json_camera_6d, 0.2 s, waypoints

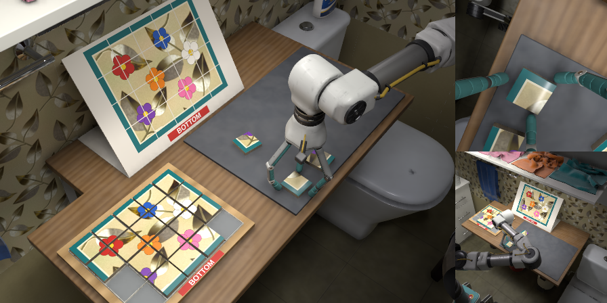R 155 69 1069, -1 67 74, -72 -52 46, 70, tips 0 -41 199, 36 21 199, -36 21 199. Base. Camera 859, 1 -67 -74
{"arm": {"position": [0.155, 0.069, 1.069], "rotation": [-0.694, 0.528, -0.490, -0.720, -0.518, 0.462], "gripper": 0.070, "thumb": [0.000, -0.041, 0.199], "index": [0.036, 0.021, 0.199], "middle": [-0.036, 0.021, 0.199]}, "base": [0.000, 0.000, 0.000]}

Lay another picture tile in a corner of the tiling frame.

{"arm": {"position": [0.155, 0.070, 1.070], "rotation": [-0.694, 0.527, -0.490, -0.720, -0.519, 0.462], "gripper": 0.060, "thumb": [0.000, -0.036, 0.199], "index": [0.032, 0.018, 0.199], "middle": [-0.032, 0.019, 0.199]}, "base": [0.000, 0.000, 0.000]}
